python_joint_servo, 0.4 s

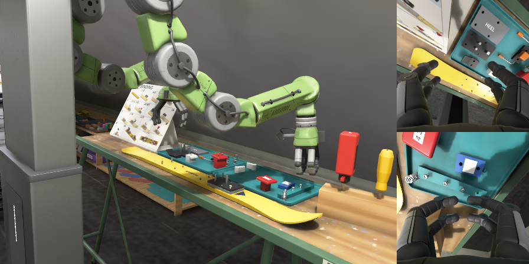R joints 12 15 23 67 129 126 99, 562 -333 920, 5 -13 -99, 92 38 -1, 14, tips 18 -15 131, 18 15 130, -18 15 130, -18 -15 130. L joints 8 -24 79 54 125 141 -123, 469 251 996, 0 0 -100, 49 -87 0, 94, tips 18 55 147, 18 -55 147, -18 -55 147, -18 55 147. Torso joints 813. Base. Camera -366 -865 1249, 65 73 -20, 75 -66 4
right.servo_j([0.217, 0.261, 0.399, 1.177, 2.249, 2.193, 1.735])
right.gripper.move(0.014)
right.move_thumb(0.018, -0.015, 0.131)
right.move_index(0.018, 0.015, 0.130)
right.move_middle(-0.018, 0.015, 0.130)
right.move_ring(-0.018, -0.015, 0.130)
left.servo_j([0.137, -0.419, 1.387, 0.946, 2.181, 2.467, -2.150])
left.gripper.move(0.094)
left.move_thumb(0.018, 0.055, 0.147)
left.move_index(0.018, -0.055, 0.147)
left.move_middle(-0.018, -0.055, 0.147)
left.move_ring(-0.018, 0.055, 0.147)
torso.move(0.813)
base.move(0.000, 0.000, 0.000)

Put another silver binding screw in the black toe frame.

right.servo_j([0.217, 0.282, 0.312, 1.148, 2.338, 2.045, 1.833])
right.move_ring(-0.018, -0.014, 0.130)
left.move_thumb(0.018, 0.055, 0.146)
